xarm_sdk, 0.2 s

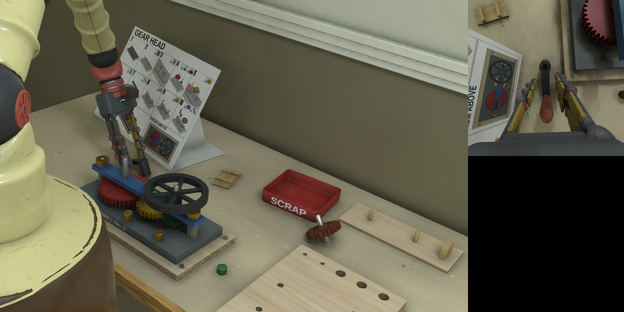R 630 252 41, -5 -40 -91, -99 13 0, 42. Base. Camera -412 -665 823, 76 44 -48, 54 -84 8
arm.set_servo_cartesian([629.6, 251.7, 41.3, 179.8, -24.0, -97.3])
arm.set_gripper_position(269)
base.move(0.0, 0.0, 0.0)

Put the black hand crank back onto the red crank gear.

arm.set_servo_cartesian([629.0, 249.0, 36.9, 180.0, -24.0, -97.2])
